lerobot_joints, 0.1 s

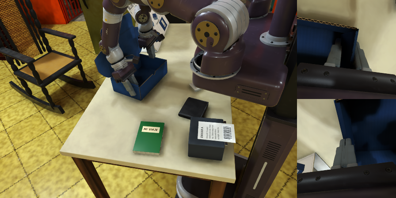R joints -16 58 3 99 -24 26 39, 461 -113 89, 0 -18 -98, 3 98 -18, 0. L joints -10 68 13 72 3 52 6, 419 115 41, -43 3 -90, 3 100 2, 25. Torso joints 775. Base. Camera -72 679 634, 45 -60 -66, -85 -52 -11
{"right_j1.pos": -16.1, "right_j2.pos": 57.7, "right_j3.pos": 3.0, "right_j4.pos": 98.8, "right_j5.pos": -23.6, "right_j6.pos": 25.5, "right_j7.pos": 39.5, "right_grip.pos": 0, "left_j1.pos": -10.2, "left_j2.pos": 67.7, "left_j3.pos": 13.2, "left_j4.pos": 72.3, "left_j5.pos": 3.1, "left_j6.pos": 52.3, "left_j7.pos": 6.2, "left_grip.pos": 26, "t1.pos": 774.6, "forward.pos": 0.0, "left.pos": 0.0, "turn_left.pos": 0.0}

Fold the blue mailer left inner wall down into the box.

{"right_j1.pos": -16.0, "right_j2.pos": 58.4, "right_j3.pos": 3.2, "right_j4.pos": 98.4, "right_j5.pos": -23.6, "right_j6.pos": 25.0, "right_j7.pos": 39.4, "right_grip.pos": 5, "left_j1.pos": -11.2, "left_j2.pos": 68.8, "left_j3.pos": 12.4, "left_j4.pos": 70.9, "left_j5.pos": -0.1, "left_j6.pos": 55.0, "left_j7.pos": 8.9, "left_grip.pos": 16, "t1.pos": 773.9, "forward.pos": 0.0, "left.pos": 0.0, "turn_left.pos": 0.0}
